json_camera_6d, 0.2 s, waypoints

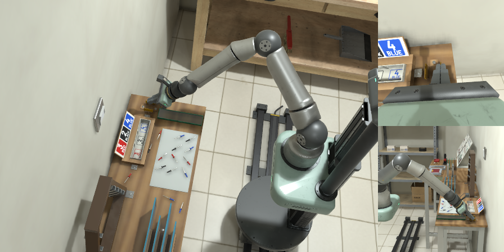R -167 -110 1959, -74 24 63, 16 -84 52, 1. Camera 1659, 6 -51 -86
{"arm": {"position": [-0.167, -0.110, 1.959], "rotation": [-0.658, -0.483, -0.578, 0.164, -0.841, 0.516], "gripper": 0.001}}

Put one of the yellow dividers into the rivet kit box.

{"arm": {"position": [-0.167, -0.116, 1.950], "rotation": [-0.658, -0.483, -0.578, 0.163, -0.841, 0.516], "gripper": 0.000}}
